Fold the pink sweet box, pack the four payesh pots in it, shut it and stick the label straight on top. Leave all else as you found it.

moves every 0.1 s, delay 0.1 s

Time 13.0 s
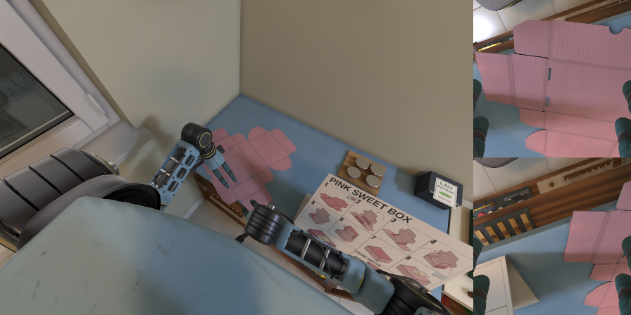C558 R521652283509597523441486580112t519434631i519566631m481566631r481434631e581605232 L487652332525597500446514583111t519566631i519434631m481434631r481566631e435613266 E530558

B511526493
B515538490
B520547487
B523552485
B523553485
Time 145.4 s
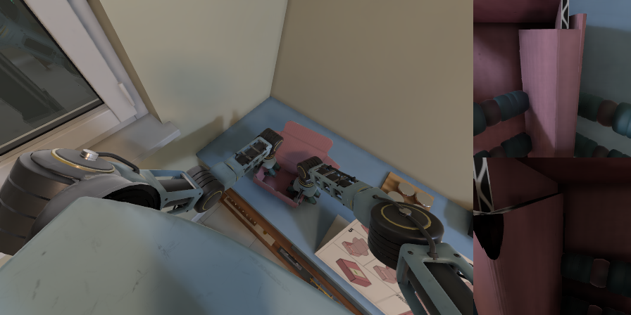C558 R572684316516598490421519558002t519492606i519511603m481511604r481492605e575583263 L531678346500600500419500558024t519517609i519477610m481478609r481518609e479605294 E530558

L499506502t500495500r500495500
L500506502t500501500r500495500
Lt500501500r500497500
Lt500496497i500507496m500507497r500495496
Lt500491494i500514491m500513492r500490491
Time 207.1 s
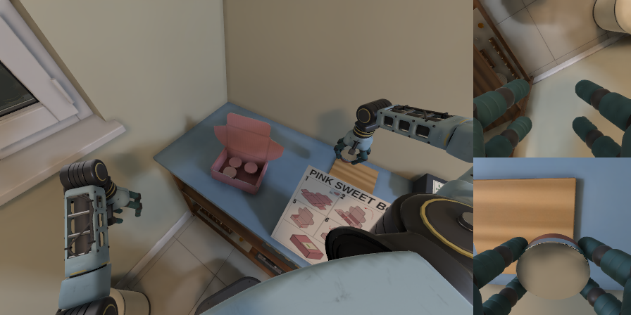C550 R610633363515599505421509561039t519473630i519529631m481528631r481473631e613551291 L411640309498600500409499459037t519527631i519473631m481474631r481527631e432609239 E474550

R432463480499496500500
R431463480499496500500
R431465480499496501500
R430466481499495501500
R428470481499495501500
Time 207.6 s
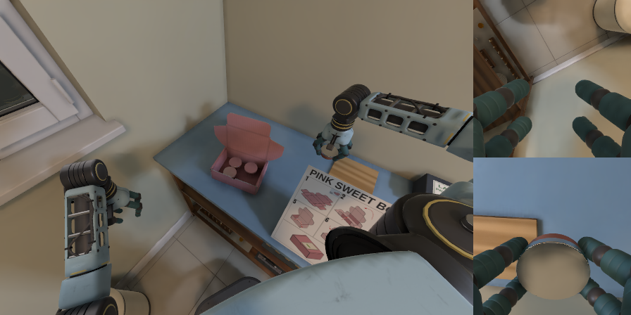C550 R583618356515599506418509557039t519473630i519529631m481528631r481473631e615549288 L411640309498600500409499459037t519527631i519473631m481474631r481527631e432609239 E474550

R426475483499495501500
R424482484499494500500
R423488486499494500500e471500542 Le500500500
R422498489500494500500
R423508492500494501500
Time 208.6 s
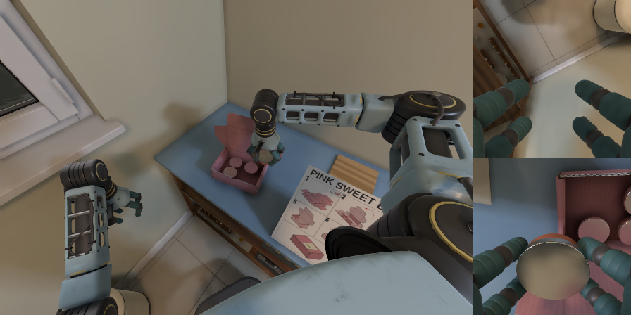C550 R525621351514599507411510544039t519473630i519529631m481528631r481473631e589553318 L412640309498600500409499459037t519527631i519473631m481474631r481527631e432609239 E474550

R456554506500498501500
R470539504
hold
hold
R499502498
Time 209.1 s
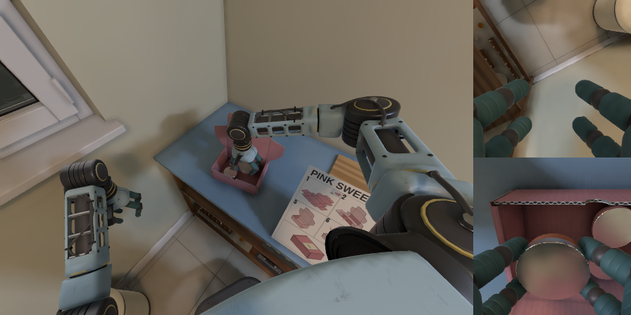C550 R512638354514599507410510543039t519473630i519529631m481528631r481473631e573560324 L412640309498600500409499459037t519527631i519473631m481474631r481527631e433609239 E474550

hold
hold
hold
hold
R501500499
hold
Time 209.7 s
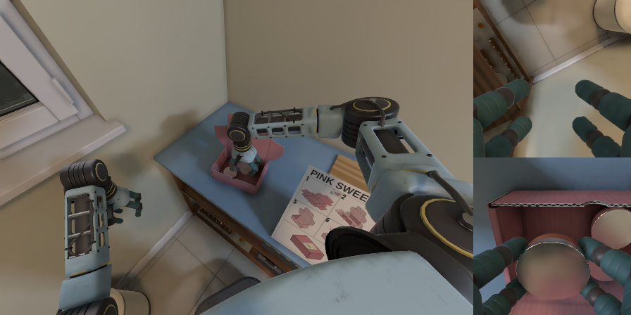C550 R511638354513599507410509543039t519473630i519529631m481528631r481473631e572560324 L412640309499600500409499459037t519527631i519473631m481474631r481527631e432609239 E474550

hold
R500499499
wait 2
R499516499
R498534500
R499545500
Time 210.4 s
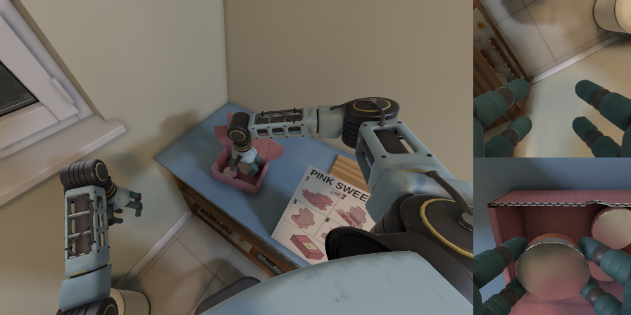C550 R511640354513599507410509543039t519473630i519529631m481528631r481473631e572561325 L412640309498600500409499459037t519527631i519473631m481474631r481527631e432609239 E474550

R499546500501499500500
R500538499
R500530498
R500520498e491507500
R500513498
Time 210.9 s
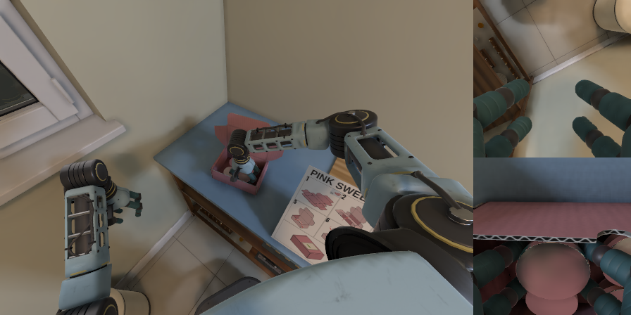C550 R511657354513599507410509542039t519473630i519529631m481528631r481473631e567568324 L412640309498600500409499459037t519527631i519473631m481474631r481527631e432609239 E474550

hold
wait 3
R500499499t500505499i500491498m500492498r500508498
R500498499t500499500i500499500m500499500r500499500
R500497499t500498500i500502500m500502500r500498500
R500496499t500496500i500504500m500504500r500496500
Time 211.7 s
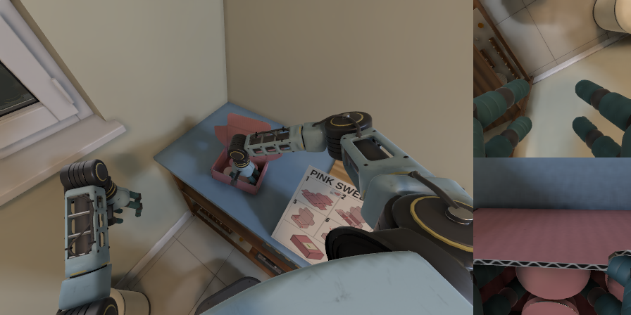C550 R511660354513599508410509542040t519472631i519529631m481528631r481472631e566569324 L412640309498600500409499459037t519527631i519473631m481474631r481527631e432609239 E474550

R500493499t500490500i500511500m500510500r500490500
R500487499t500487500i500513500m500513500r500487500
R500475499i500509500m500510500r500491500
R500461498t500496500i500503500m500505500
R496447496500496500500m500501500r500499500
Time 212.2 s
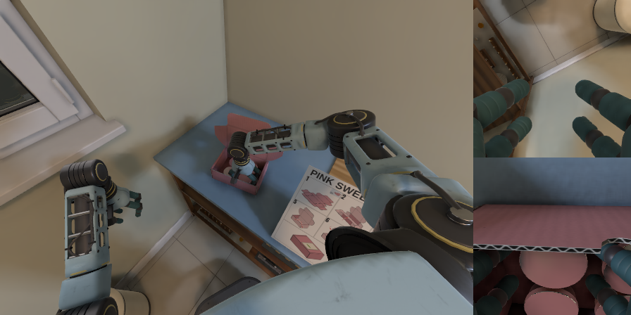C550 R511656354513599508410509542065t519459631i519541631m481540631r481460631e568567324 L412640309499600500409499459037t519527631i519473631m481474631r481527631e432609239 E474550

R490440492500491501500
R479452484500480502500
R468470476500469503500e493488504
R460487471500461504500e485494505
R457495469501458504500
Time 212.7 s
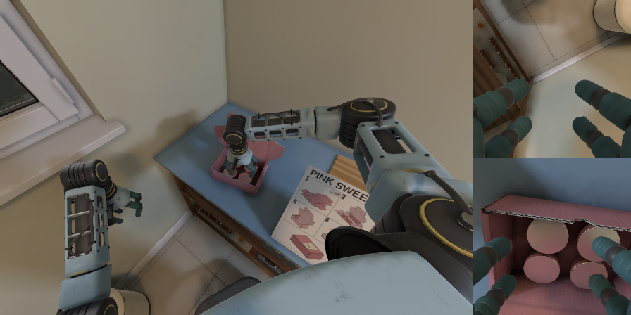C550 R505637350509599510403506524066t519459631i519541631m481541631r481459631e571560325 L412640309498600500409499459037t519527631i519473631m481474631r481527631e432609239 E474550

R456499469501457504500
R458500470501459504500
R470500478501470503500
R484500487
hold
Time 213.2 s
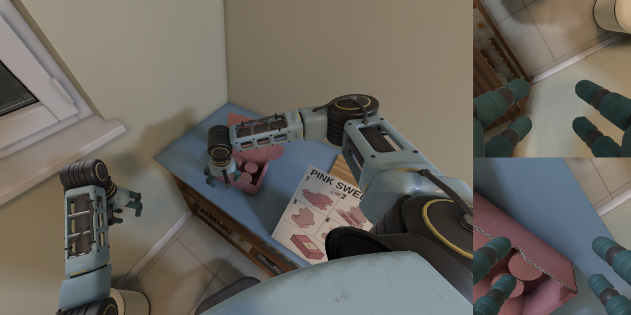C550 R488636339497599514405502468066t519459631i519541631m481541631r481459631e563560327 L412640309498600500409499459037t519527631i519473631m481474631r481527631e432609239 E474550

R499500498500498501500
hold
hold
hold
R500497499 L500498499
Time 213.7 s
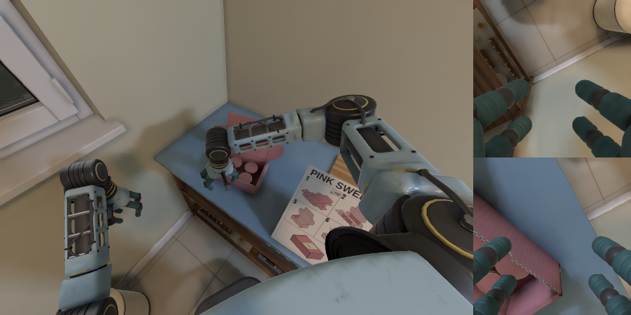C550 R487636338495599514407500463066t519459631i519541631m481541631r481459631e563560327 L412640309499600500409499459037t519527631i519473631m481474631r481527631e432609239 E474550

R500492499e498492500 L500493499e499492501
R500485499e498483500 L500485499e499484501
R500476499e499476500 L500476499e499476501
R500469498e500472500 L500469498e499472502
R500466498e500470500 L500466498e499471503
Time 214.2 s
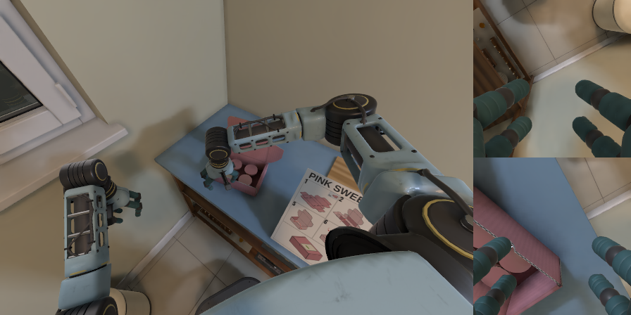C550 R487636338495599514407500463066t519459631i519541631m481541631r481459631e563561327 L412640309499600500409499459037t519527631i519473631m481474631r481527631e432610239 E474550

R501468499e500471500 L500468499e499471502
R501471499e499472500 L501471499e499471502
R500472499e499473500 L501471499e499471501
R500472499e499472500 L500471499e499471501
R500472499e499473500 L500472499e499471501
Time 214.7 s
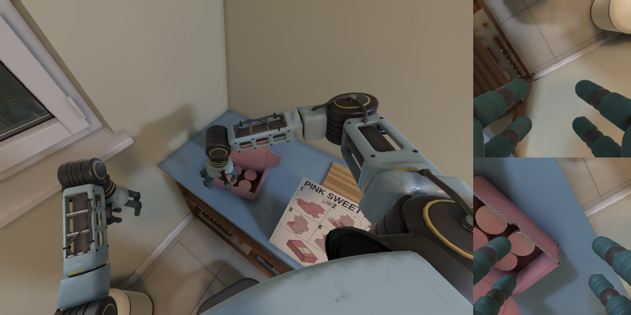C550 R487635338495599514407500463066t519459631i519541631m481541631r481459631e563560327 L412639309498600500409499459037t519527631i519473631m481474631r481527631e432610239 E474550

R500472499e499473500 L500472499e500471501
R501473499e499473500 L500473499e500471501
R501476499e498474500 L500476499e501472500
R501483499e498479500 L500483498e500477499
R500490499
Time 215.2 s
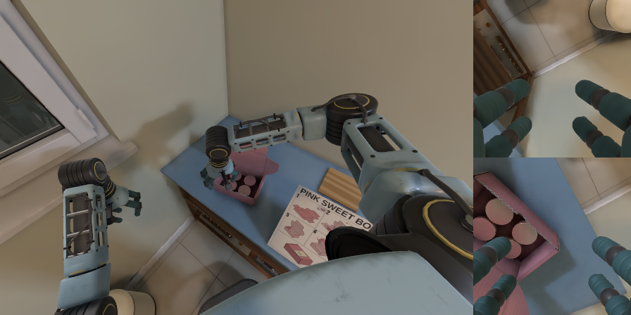C550 R487635338495599514407500463066t519459631i519541631m481541631r481459631e563560327 L412639309498600500409499459037t519527631i519473631m481474631r481527631e432609239 E474550

hold
hold
hold
B501501498
B503503492
B506507481
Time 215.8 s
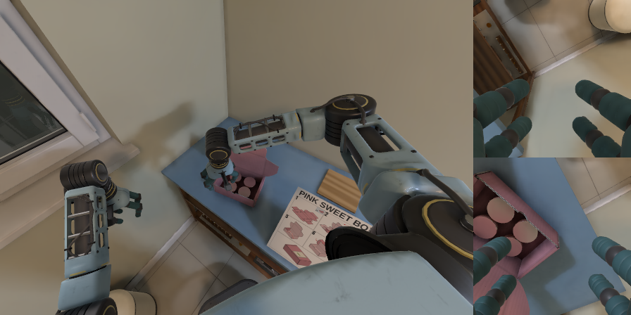C550 R487637338495599513407500463066t519459631i519541631m481541631r481459631e563560327 L412641309499600500409499459037t519527631i519473631m481474631r481527631e432610239 E474550

B510512469
L499500500 B514516459
B518520450
B521523441
B523525434
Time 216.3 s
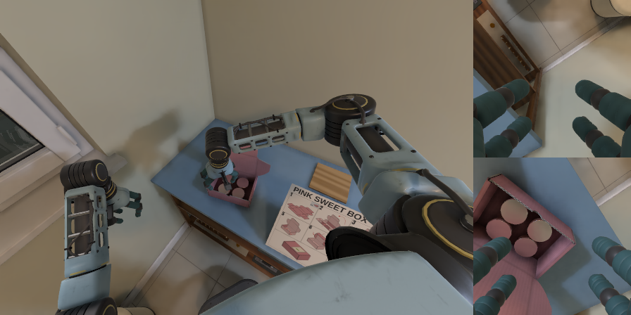C550 R486636338495599514407500463066t519459631i519541631m481541631r481459631e562560327 L411640309498600500409499459037t519527631i519473631m481474631r481527631e431609239 E474550

B525526429
B527528425
B527529422
B527529422
B527528423
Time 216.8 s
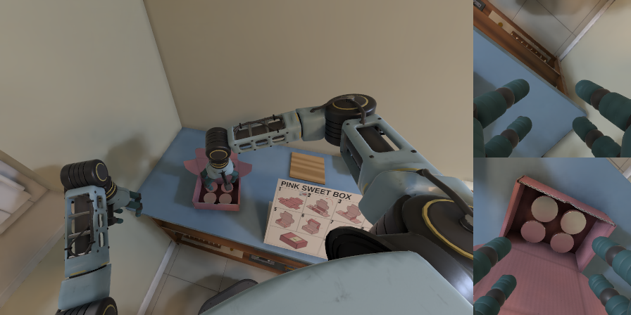C550 R487636338495599514407500463066t519459631i519541631m481541631r481459631e563560327 L412641309498600500409499459037t519527631i519473631m481474631r481527631e432609239 E474550

B527527426
B525526431
B522524437
B519521444
B516518453
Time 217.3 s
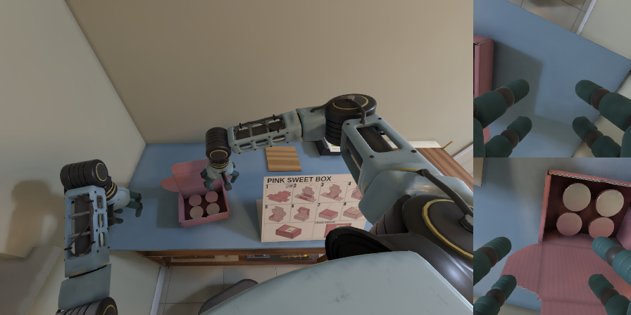C550 R487637338495599513407500463066t519459631i519541631m481541631r481459631e563560326 L412641309499600500409499459037t519527631i519473631m481474631r481527631e433609238 E474550

R502499498 B512514463
B509510474
B505506485
hold
hold
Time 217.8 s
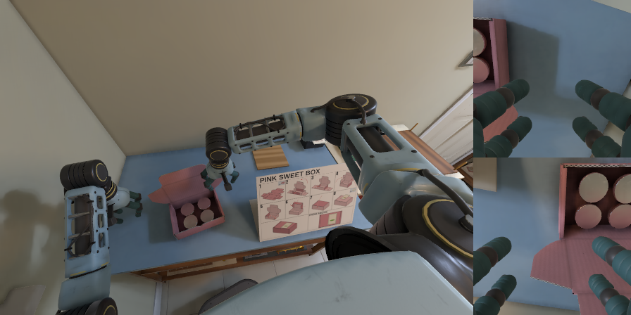C550 R487636338495599513407500463066t519459631i519541631m481541631r481459631e563560327 L412641309499600500409499459037t519527631i519473631m481474631r481527631e433610238 E474550

hold
hold
hold
hold
hold
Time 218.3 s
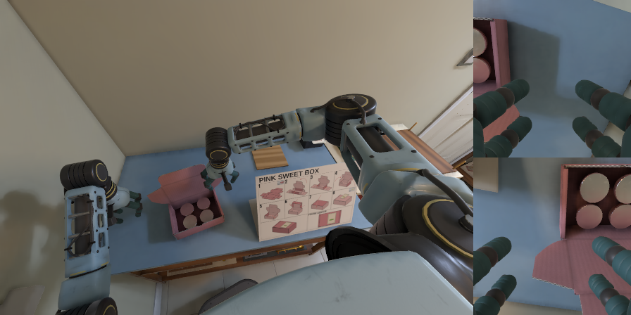C550 R487636338495599514407500463066t519459631i519541631m481541631r481459631e562560327 L412640309498600500409499459037t519527631i519473631m481474631r481527631e432609239 E474550

hold
hold
Le495499500
Le482497497
Le470494494
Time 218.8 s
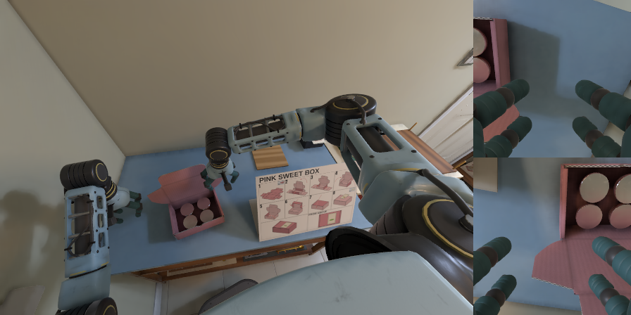C550 R487636338495599514407500463066t519459631i519541631m481541631r481459631e563560327 L412640309499600500409499459037t519527631i519473631m481474631r481527631e432609239 E474550

Le463491492
Le462488492
hold
hold
hold
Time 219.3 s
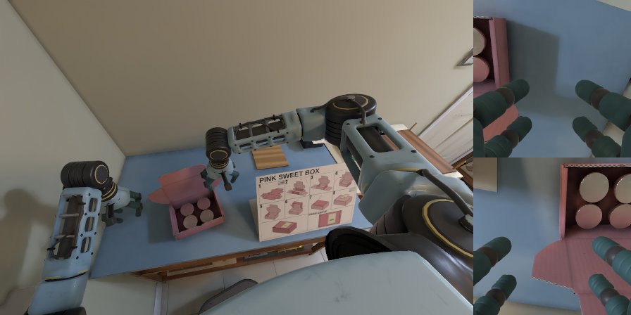C550 R487636338495599514407500463066t519459631i519541631m481541631r481459631e563560327 L412641309498600500409498459037t519527631i519473631m481474631r481527631e420607236 E474550

hold
hold
hold
R501500501500488501500t499503500i500498500m500497500r500503500 L511493504502513504500t500499501i500503500m500503500r500497500
R503500502500476501500t499513500i500488500m500488500r500512500 L522486510503525508500t500496501i500505500m500505500r500494500
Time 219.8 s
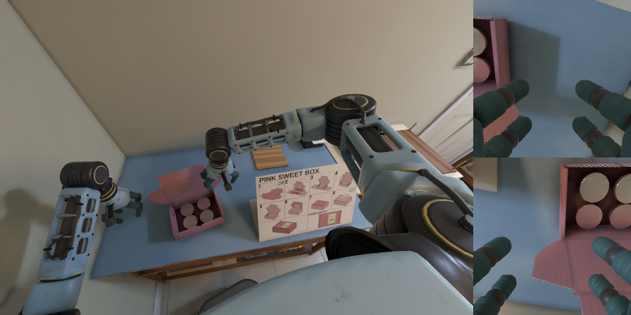C550 R487637338495599513407500463066t519459631i519541631m481541631r481459631e563560327 L412641309498600500409499459037t519527631i519473631m481474631r481527631e418606235 E474550

R504501504500466501500m500488500r500512500 L531481514505535512500i500505500m500505500
R505501505501463502500t500511500i500488500m500488500r500511500 L535480516505538513500t500494500i500505500m500505500r500494500
R505501505501462502500t500503499i500495499m500495499r500505499 L536480516505539513500t500494500i500505500m500505500r500494500
R505501505501462502500t500502500i500496500m500496500r500504500 L535480516505539513500t500494500i500505500m500505500r500494500
R504501504500461502500t500503500i500494499m500495499r500506499 L535479516505540513500t500494500i500505500m500505500r500494500
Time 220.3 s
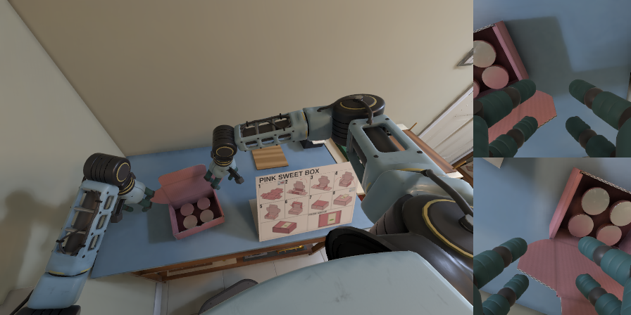C550 R488637340488599510431499428040t518472631i519529631m481528631r481471631e567560326 L422634315485598509401485501024t519520631i519480631m481480631r481519631e417604238 E474550

R504501505500461502500t500499500i500500501m500500501r500500501 L534480515505540513500t500494500i500505500m500505500r500494500
R503501505501461502500t500504500i500493499m500494499r500506499e502497500 L534479515505540513500t500494500i500505500m500505500r500494500
R503501506501462502500t500500501i500501500m500501500r500499500 L534479515506540512500t500494500i500505500m500505500r500494500
R503501506501462502500i500501500m500501500r500499500 L533480516506539512500t500494500i500505500m500505500r500494500
R502501507501462502500 L532480518505539512500t500494500i500505500m500505500r500494500
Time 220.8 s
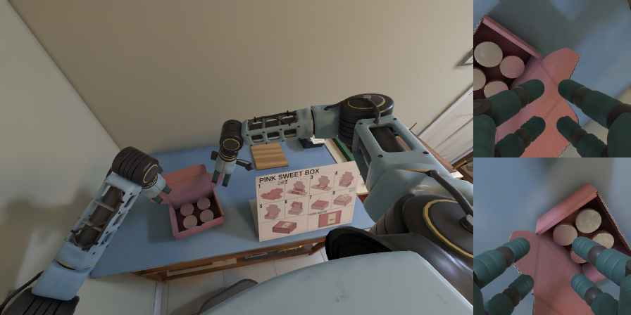C550 R489638342482598502479498402033t518475631i519524631m481524630r481476631e570559325 L437626322477593527421466552008t519511632i519486631m481487631r481511631e415600243 E474550

R500502510501461502500t500499500 L527481526505538512500t500494500i500505500m500505500r500495500
R497503515501463501500 L520483536505535511500i500505500m500505500
R489506529500472501500 L506488550504526508500t500498500m500503500
R481507539500483501500 L492493557502515505500t500493497i500510496m500509496r500490496
R483506533 L488497545501507502500t500497498i500505498m500504498r500494498
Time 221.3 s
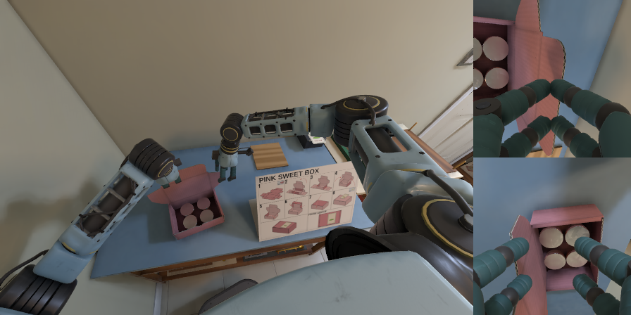C550 R488639348481598493529499404037t518473631i519526631m481526631r481474631e566560326 L447618335481588544463452579000t519505632i519491632m481492632r481506632e414593252 E474550

R489503518501497500500 L491498525r500495498
L496498508m500504498
L499498499502500500500t500496498i500506497m500506497r500494497
hold
hold
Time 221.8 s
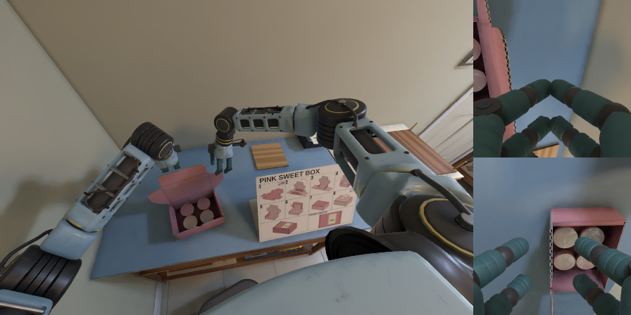C550 R484641356481598491536498407037t518473631i519526631m481527631r481474631e559562326 L444618347482587546469450581000t519505631i519492631m481492631r481505632e417589256 E474550

Li500505498m500505498
hold
L499499499t500497499
L499499499r500495498
L499499498
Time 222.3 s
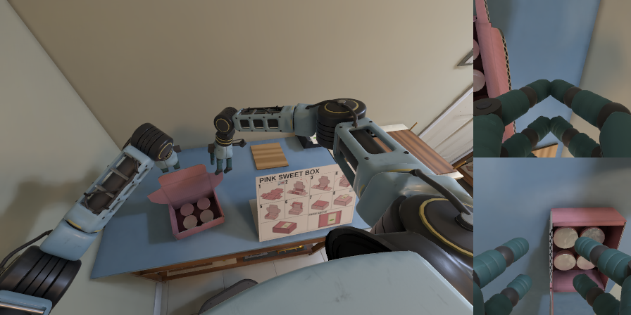C550 R484641356481598491536499407037t518473631i519526631m481527631r481474631e559562326 L444618347482586547469450581000t519505631i519492631m481492631r481505631e417589256 E474550

Lt500497498i500504498
hold
Lm500504498r500496497
Lt500498499
hold
L499506498
L498518498
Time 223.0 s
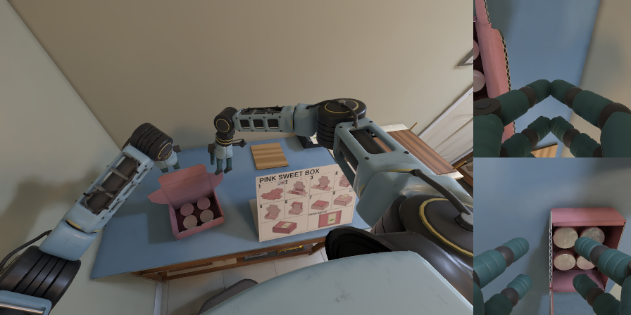C550 R484641356481598492536499407037t518473631i519526631m481527631r481474631e559562326 L444618347482586547469450581000t519505631i519492631m481493631r481505631e417589256 E474550

L497525498
L498524497
L499517496
L502511493500500500500
L505508485r500496498
